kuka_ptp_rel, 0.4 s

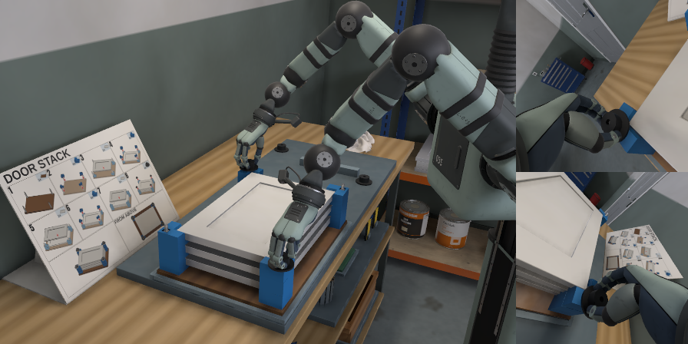R joints 137 20 -26 98 -39 -14 -50, 519 -332 151, 1 -1 -100, 81 58 1, 23, tips 10 20 104, 20 54 105, 5 59 105, -8 36 47. L joints 137 -9 32 111 54 -12 61, 482 142 151, 1 0 -100, -63 -78 -1, 23, tips 17 -19 104, 19 -57 105, 5 -51 104, -9 -35 47. Torso joints 704. Base. Camera 614 996 716, -8 -91 -41, -100 7 3

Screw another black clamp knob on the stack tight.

R: PTP_REL {A1 3.90, A2 -10.18, A3 5.21, A4 12.76, A5 23.13, A6 20.12, A7 36.67}
R: GRIP(7.7)
R: SET_thumb({thumb_x -0.5, thumb_y -1.0, thumb_z 0.8})
L: PTP_REL {A1 4.26, A2 12.61, A3 -5.73, A4 11.48, A5 -19.40, A6 22.63, A7 -38.33}
L: GRIP(7.0)
L: SET_thumb({thumb_x -0.4, thumb_y 3.3, thumb_z 1.3})
L: SET_index({index_x 0.3, index_y -2.4, index_z 1.0})
L: SET_middle({middle_x 0.0, middle_y -0.9, middle_z -0.2})
SET_base({forward -0.1, left 0.1, turn_left 0.05})
